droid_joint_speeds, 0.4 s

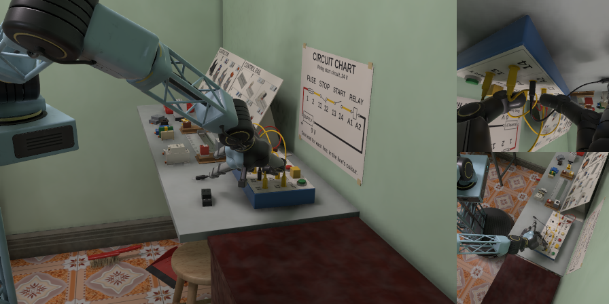R joints 98 69 62 119 -31 17 -155, 587 -325 78, 62 38 -68, -54 84 -3, 21, tips 0 -23 158, 30 124 157, 0 21 160, -30 125 157. Torso joints 566. Camera -226 -1225 565, 58 74 -34, 79 -62 0

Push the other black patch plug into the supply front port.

[0.12, -0.14, 0.08, 0.09, 0.03, 0.05, 0.06, 0.87, 0.000, 0.000, 0.000, 0.000, 0.000, 0.000, 0.000, 0.000, 0.000, 0.000, 0.001, -0.002, 0.000]
